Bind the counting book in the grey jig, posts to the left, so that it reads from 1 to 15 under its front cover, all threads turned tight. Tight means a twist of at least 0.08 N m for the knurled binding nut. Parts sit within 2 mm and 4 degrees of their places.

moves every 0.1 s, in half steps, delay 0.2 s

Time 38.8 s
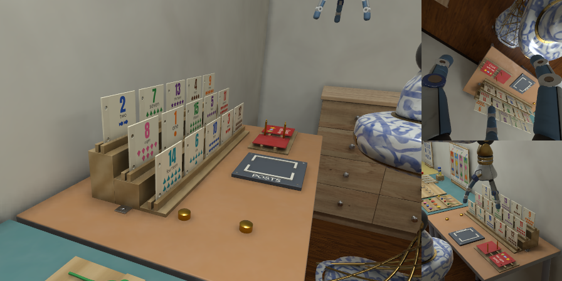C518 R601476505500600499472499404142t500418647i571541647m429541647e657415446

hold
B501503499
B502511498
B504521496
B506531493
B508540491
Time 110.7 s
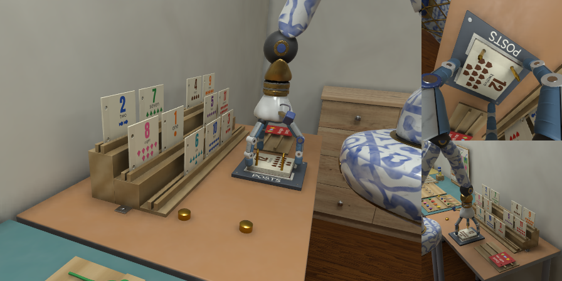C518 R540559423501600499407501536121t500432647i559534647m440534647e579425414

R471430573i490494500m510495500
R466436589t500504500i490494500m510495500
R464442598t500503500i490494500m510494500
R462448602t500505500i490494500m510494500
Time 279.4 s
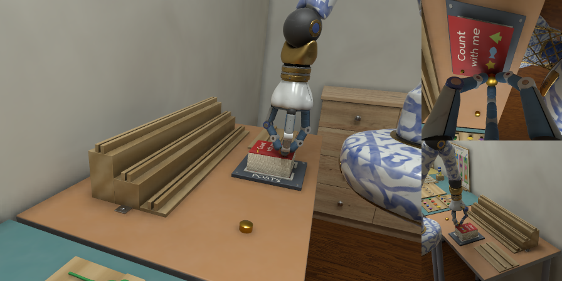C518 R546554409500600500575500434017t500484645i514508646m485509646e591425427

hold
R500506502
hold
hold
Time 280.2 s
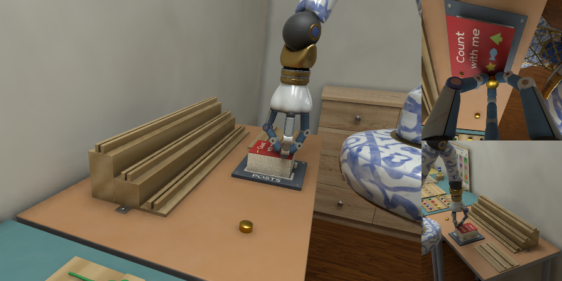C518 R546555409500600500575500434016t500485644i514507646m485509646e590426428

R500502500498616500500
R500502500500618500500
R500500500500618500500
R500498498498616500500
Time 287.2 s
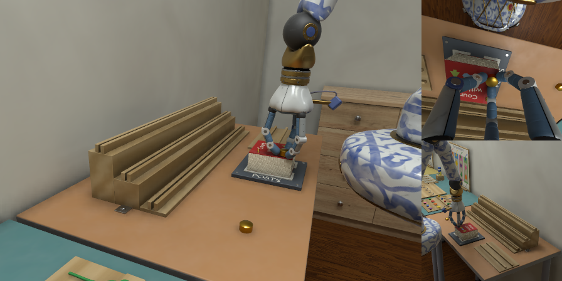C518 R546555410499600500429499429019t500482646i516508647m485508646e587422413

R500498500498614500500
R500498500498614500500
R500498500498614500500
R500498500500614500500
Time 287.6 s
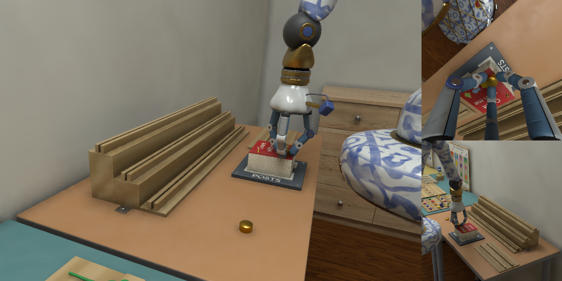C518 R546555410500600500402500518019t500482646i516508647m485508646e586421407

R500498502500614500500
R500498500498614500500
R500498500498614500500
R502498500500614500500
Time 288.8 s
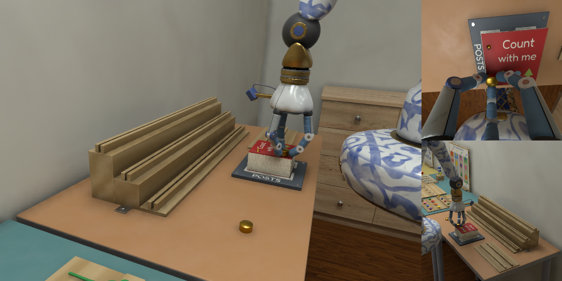C518 R546555411500600500588500547019t500482646i516508647m485508646e583421396

R500498500500524500500t500499500i501500500m499500500
Rt500498500i501501500m499501500
Rt500498500i501501500m498501500
Rt500497500i502501500m498501500
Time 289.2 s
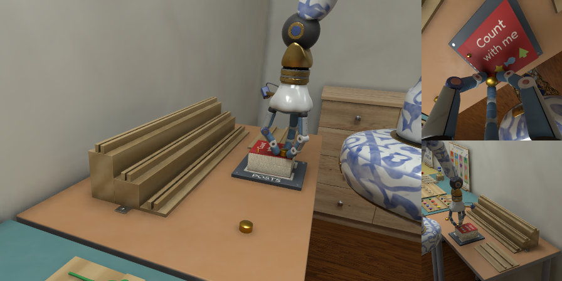C518 R546555411500600500600500497021t500481647i517509647m484509646e582421393

Rt500496500i504502500m497502500
Rm497502500
Ri502502499
Rm498501500
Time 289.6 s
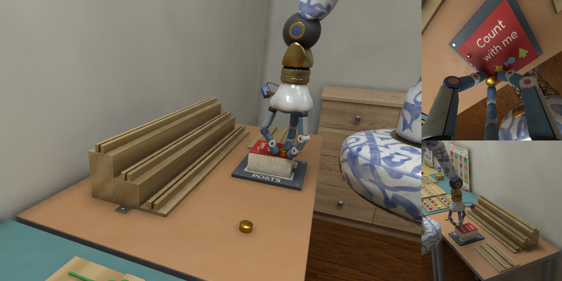C518 R546555411500600500600500498028t500477647i520510647m482510646e582421393

hold
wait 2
R502500500500452500500
R502500500500404500500
R500500502502388500500
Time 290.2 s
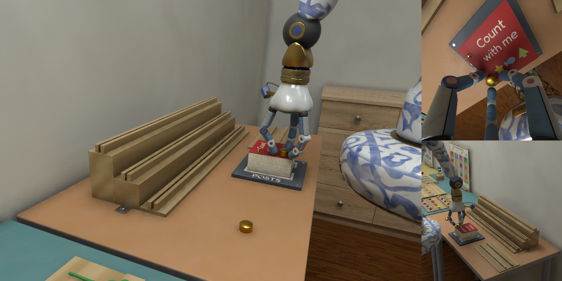C518 R546555411500600500600500498031t500476647i521512646m479512646e582421393

R500500500502386500500
R500498498500386500500
R500498500500386500500
R498500500500388500500
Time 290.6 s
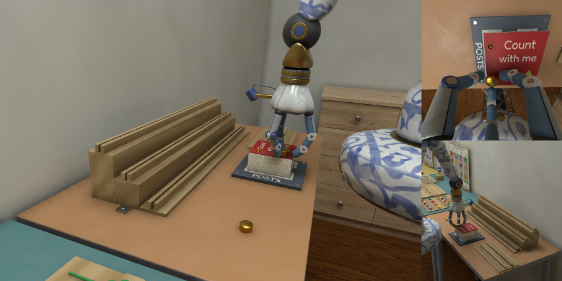C518 R547555410500600500565499576032t500476647i521512646m479512646e583421398

R498500500500386500500
R500500500502386500500
R500500500502386502500
R500500500500386500500
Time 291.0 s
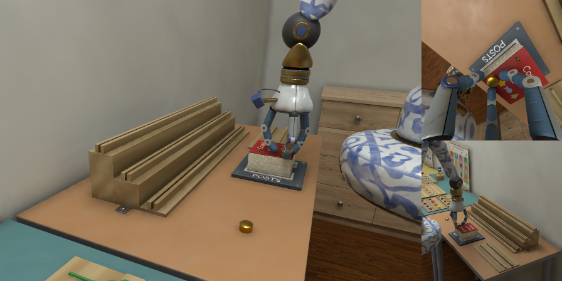C518 R546555410500600500484500599032t500476647i521512646m479512646e584421402

R500500500500386500500
R500500500500386500500
R500500500502388500500
R500500500502388500500e507504528
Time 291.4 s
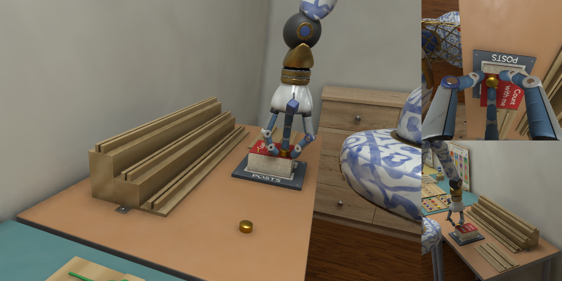C518 R546555410500600500415500552032t500476647i521512646m479512646e585421406

R500500500502386498500
R500500500500386498500
R500500498500386500500
R500500500500388500500
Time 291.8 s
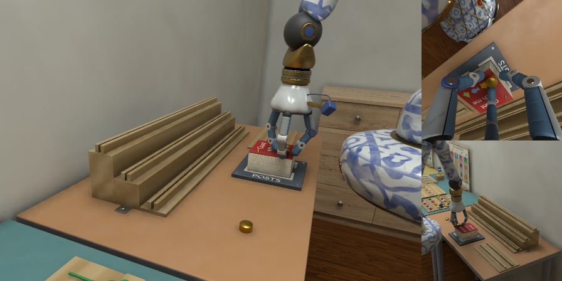C518 R546555410500600500405500470032t500476647i521512646m479512646e587421412

R500500500502388500500
R498500500502386500500
R500500500502386500500
R500500500502386500500
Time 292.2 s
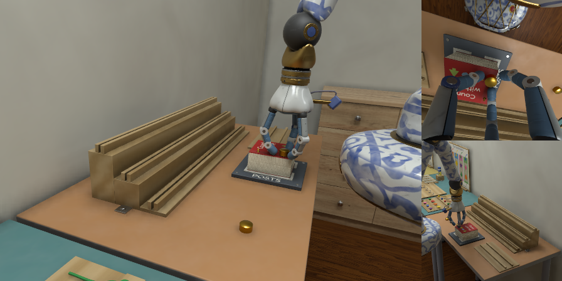C518 R546555410500600500450500413032t500476647i521512646m479512646e588422416

R500500500502388498500
R500500500502388498500e506514544
R500500500500394500500t500503500i498499500m502499500
R500500500500434500500t500505500i496498500m504498500
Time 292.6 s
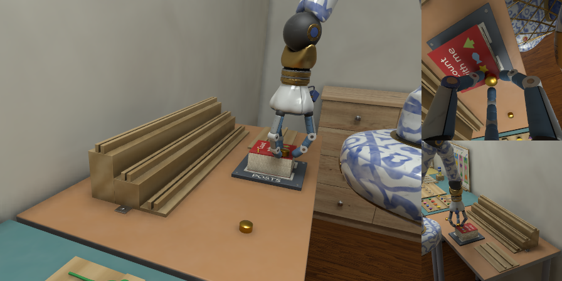C518 R546555410500600500533500406032t500476647i521512646m479512646e589424422

R500500500500476500500t500505500
Rt500504500i496498500m504498500
Rt500501500i499500500m501499500
Rt500504498i496498498m504498498
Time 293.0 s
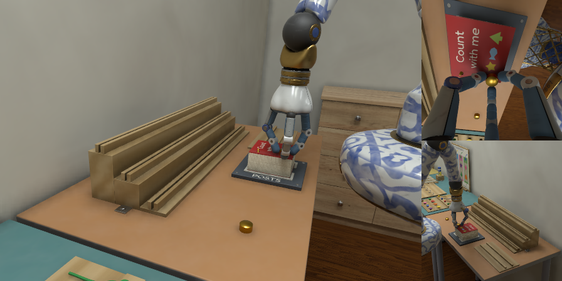C518 R546556409500600500576500435024t500481647i518510646m483510646e590426429

Rt500503498i497498498
Rt500504499i496497499m503498499
R500498498500508500500
R500498498500548500500
R500500500500590500500i496498498
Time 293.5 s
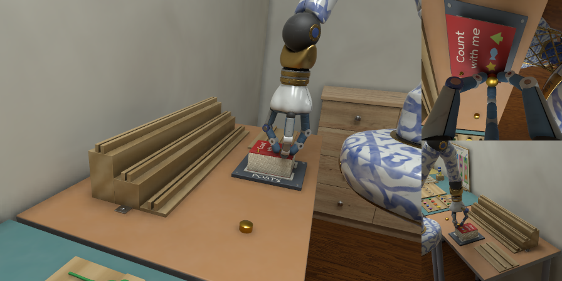C518 R546556410500600500575500434020t500482646i517510646m485508645e590426429

R502500500498610500500
R502498500498614500500t500504498m502499499
R502498500500614500500i495498498m503498499
R500500500500614500500t500505498m503498498
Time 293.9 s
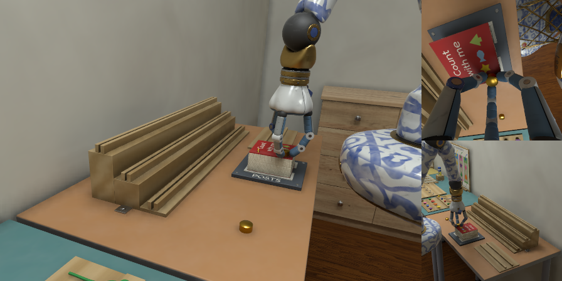C518 R546556410500600500529500404019t500482647i517509646m486508646e589424423

R500498500498614502500
R500498500498614502500
R500498500498614500500
R500498500498614500500
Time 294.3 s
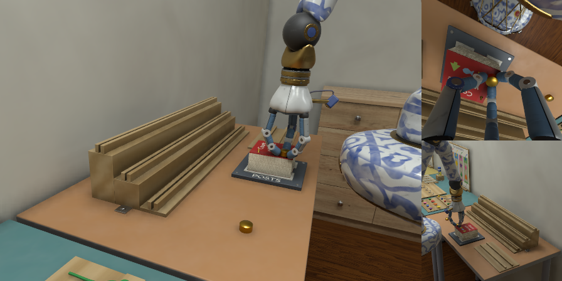C518 R546555410500600500446500416019t500483647i516509646m486508646e587422415

R500498500500614500500
R500498500500612500500
R500498500498612500500
R500498500498614500500
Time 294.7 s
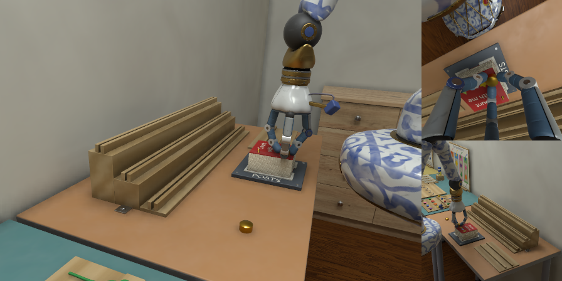C518 R546555410500600500400500497019t500483647i516509646m486508645e586421408

R500498500498614500500
R500498500500614500500
R500498500500614500500
R500498500498614500500
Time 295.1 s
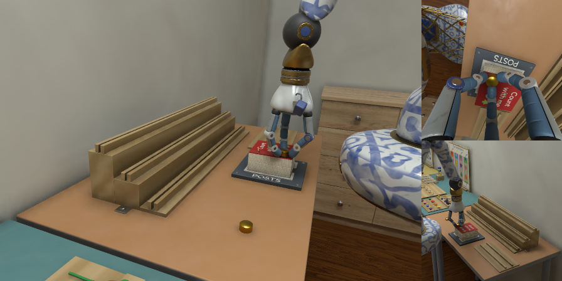C518 R546555410500600500425500566019t500483647i516510646m485509645e585421405

R500498502498614500500
R500498502500614500500
R502498500500614500500
R502500500500614500500
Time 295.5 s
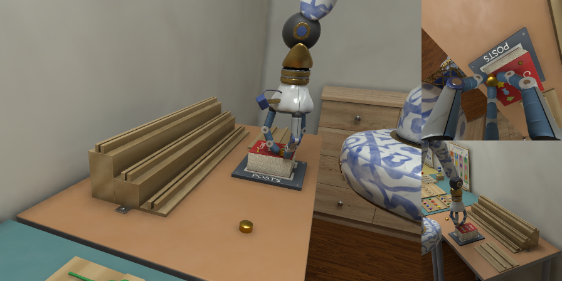C518 R546555410500600500501500600019t500483647i516510646m485509645e584421401

R500500500500612500500
R500498500500612500500
R502498502498614500500
R502498502498606500500t500503498i497498498m502498499
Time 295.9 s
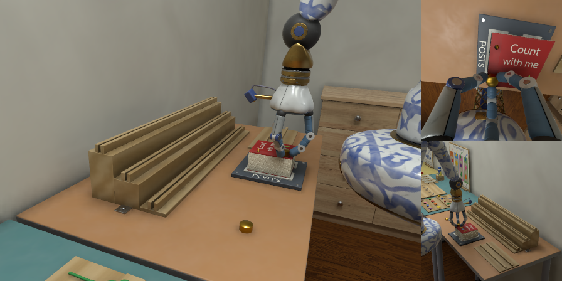C518 R546555411500600500576500565019t500483647i516510646m485509645e583421396

R500500500500566498500t500501500i499499500m501499500
R500500500t500499500i501500500m500501500
R500498502500504500500i501501500m499501500
Rt500499500i502502500m498501500
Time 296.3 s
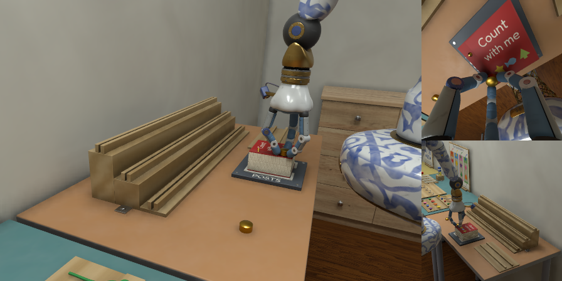C518 R546555411500600500600500498020t500482647i517509646m485509646e582421392

R502500500t500498500i503502500m498501500
Rt500496500i503502500m497502500
Rm498501500
Rt500497499
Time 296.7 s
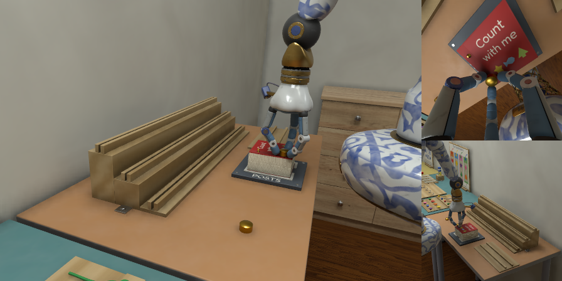C518 R547555411500600500600500498025t500480647i519511646m483510646e582421392

Rm499501500
Rm498501500
hold
hold
R500500500502452500500e505498516
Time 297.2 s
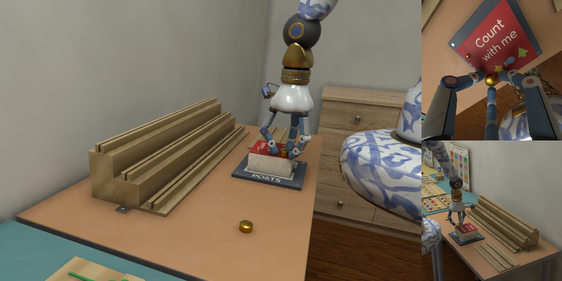C518 R547555411500600500600500498031t500476646i520512646m480512646e582421392

R500500500502404500500
R500498500500388500500
R498498498500386500500
R498500498500386500500
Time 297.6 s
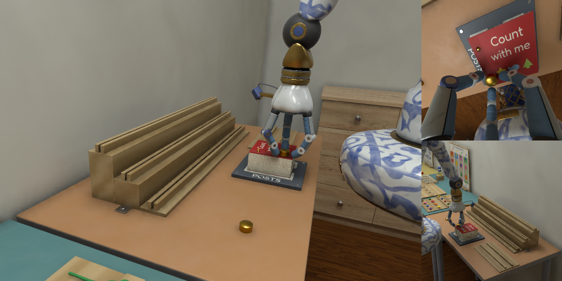C518 R547555411500600500586499551031t500476646i520512646m480512646e583421396

R500500500500386500500
R500500500500386500500
R500500500500386502500
R500500500500386502500
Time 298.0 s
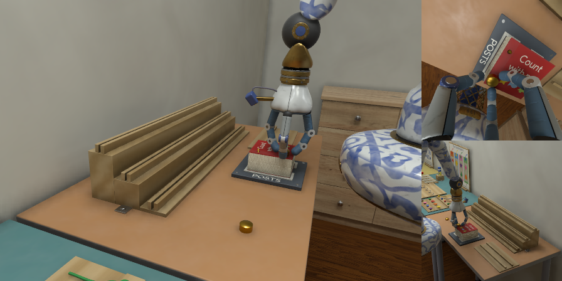C518 R546555410501600500527500596031t500476646i520512646m480512646e584421399

R500498500502386500500
R500498500502386500500
R500500500500386500500
R500500500500388500500
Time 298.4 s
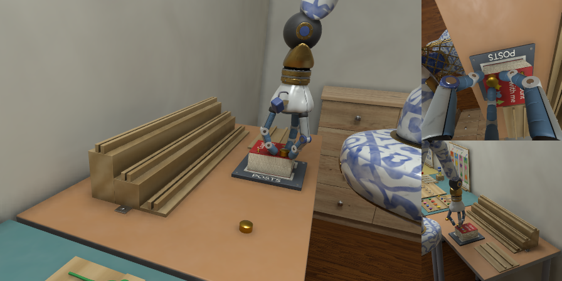C518 R546555410500600501444499583031t500476646i520512646m480512646e585421403

R498500500502388500500
R500500500502386500500
R500500500502386498500e505504530
R500500500502386498500
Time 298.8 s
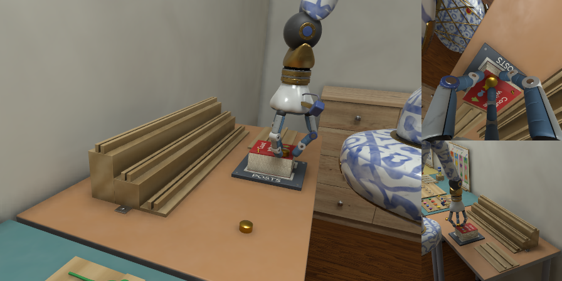C518 R546555410499600500401499513031t500476646i520512646m480512646e586421407

R500500500500386500500
R500500500500386500500
R500500500502388500500
R498500500502388500500
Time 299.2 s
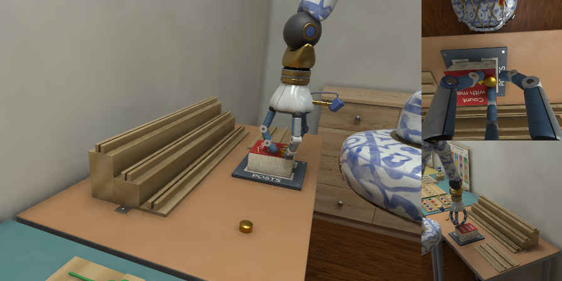C518 R546555410500600500426500433031t500476646i520512646m480512646e587422413

R500500498502386498500
R500500500502386498500
R500500500500386500500
R500500500500386500500
